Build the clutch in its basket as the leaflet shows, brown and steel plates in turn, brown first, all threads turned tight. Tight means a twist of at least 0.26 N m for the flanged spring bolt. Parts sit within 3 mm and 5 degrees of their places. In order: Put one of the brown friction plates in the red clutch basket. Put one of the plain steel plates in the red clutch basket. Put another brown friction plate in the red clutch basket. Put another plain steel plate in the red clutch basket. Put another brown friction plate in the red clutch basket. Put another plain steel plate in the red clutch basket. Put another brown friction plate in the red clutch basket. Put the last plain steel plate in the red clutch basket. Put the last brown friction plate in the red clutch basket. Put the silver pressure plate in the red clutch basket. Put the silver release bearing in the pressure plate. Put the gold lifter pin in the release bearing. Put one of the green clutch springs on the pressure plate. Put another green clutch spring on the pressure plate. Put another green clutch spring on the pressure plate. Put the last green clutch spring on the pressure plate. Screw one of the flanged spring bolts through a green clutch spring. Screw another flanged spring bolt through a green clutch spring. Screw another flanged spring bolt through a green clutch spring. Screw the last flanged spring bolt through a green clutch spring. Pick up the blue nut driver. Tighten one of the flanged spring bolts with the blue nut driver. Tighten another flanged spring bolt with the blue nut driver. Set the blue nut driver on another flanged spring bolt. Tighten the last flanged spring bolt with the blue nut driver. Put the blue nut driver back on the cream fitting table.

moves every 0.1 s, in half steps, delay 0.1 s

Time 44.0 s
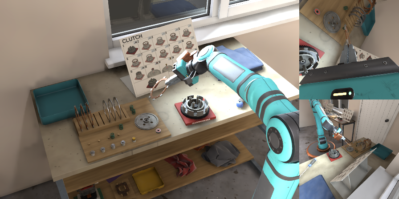C541 R516730536427564522435424502002

R663536513501532550500
R660538514501530550500
R642546511501528544500
R613560510503522536500
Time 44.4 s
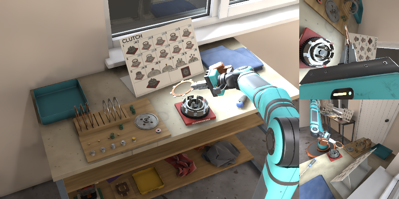C541 R544736538416541537461409511002

R573568506502514525500
R538568502
R513552500
hold
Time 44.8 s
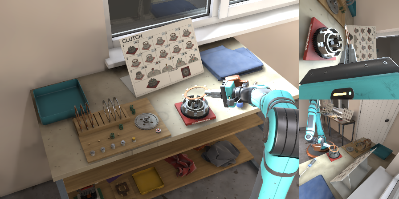C541 R556747540415528544475404513002

R501510497500500500500
hold
hold
hold
hold
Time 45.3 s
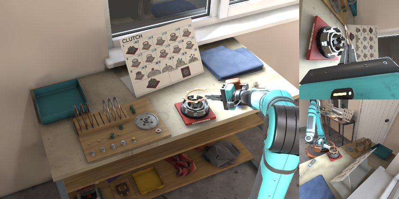C541 R557750540415528544475404513002

hold
R498496496
R495496496
hold
R498498496
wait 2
R501504497
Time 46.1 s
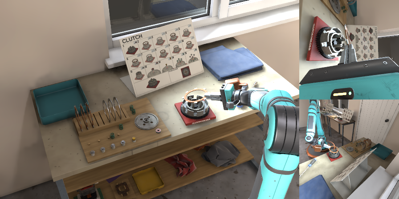C541 R556750540415528544475404513002

R501514497501500502500
R501528497
R499538498502500504500
R499540498
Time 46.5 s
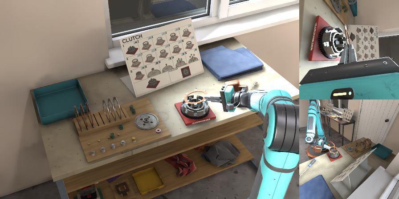C541 R556753540415528544476404513002

R499538498
R501532497
R501526497
R501518497
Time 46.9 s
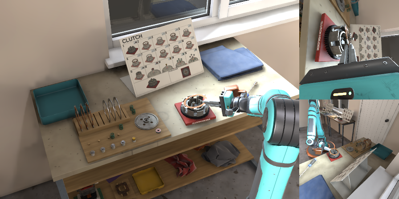C541 R556760540415527545477404512002

R499512498
hold
hold
hold
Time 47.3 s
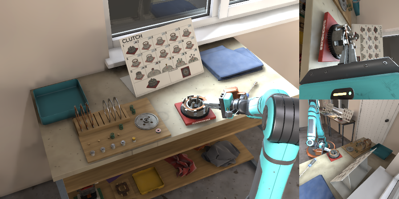C541 R556762540415527545476404512002

hold
R501498497500500500510
R501496497500500500507
hold
hold
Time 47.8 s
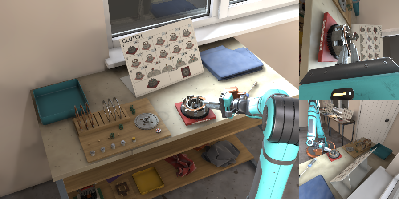C541 R556762540414527544476404512008

hold
R501496497
R506494494
R513492491
R518480488
R522466486
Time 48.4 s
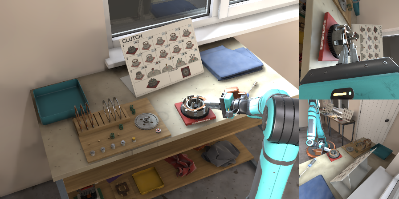C541 R557761539415527545476404513008

R517444486502498499500
R507422487501496497500
R479414491501492488508
R441424494499486476500
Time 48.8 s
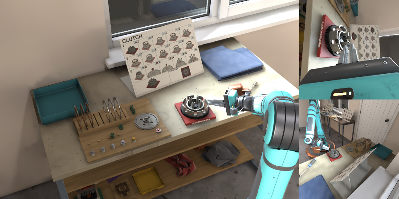C541 R560752537414527544475404512012

R399444496498480463500
R367466496498472451500
R350480496498468446500
R343488497499466443500
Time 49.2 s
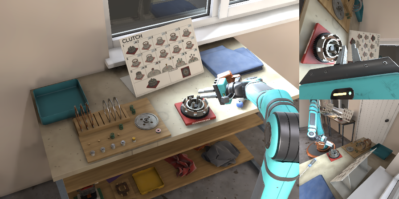C541 R543744537418546532454412509016

R340490497499468443500
R341490497501468444500
R340490497500466444500
R340490497498466442500
